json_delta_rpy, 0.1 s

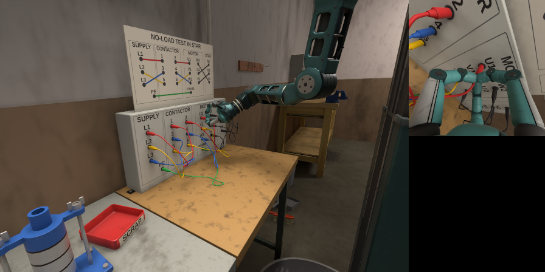R 553 -73 213, 94 -2 -34, 15 -87 47, 0, tips 0 -9 135, 6 3 135, -7 4 135. Base. Camera 47 667 381, 56 -79 -27, -82 -57 -4

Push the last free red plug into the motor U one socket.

{"arm": {"position": {"x": -1.4, "y": 0.2, "z": -0.2}, "grip": 0.18, "thumb": {"thumb_x": 0.0, "thumb_y": -2.5, "thumb_z": 0.2}, "index": {"index_x": 1.2, "index_y": 0.6, "index_z": -0.2}, "middle": {"middle_x": -2.6, "middle_y": 1.1, "middle_z": 0.3}}}
